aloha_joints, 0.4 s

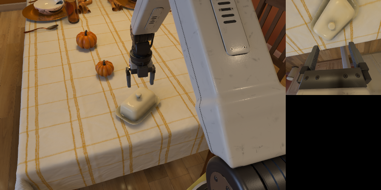R joints 23 48 93 0 39 4, 564 -195 153, 0 0 -100, -46 -89 0, 68. Camera 107 182 658, 55 -47 -69, -63 -77 2
[0.405, 0.841, 1.617, 0.000, 0.685, 0.077, 1.00]

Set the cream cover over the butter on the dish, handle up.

[0.405, 0.750, 1.708, 0.000, 0.687, 0.077, 1.00]
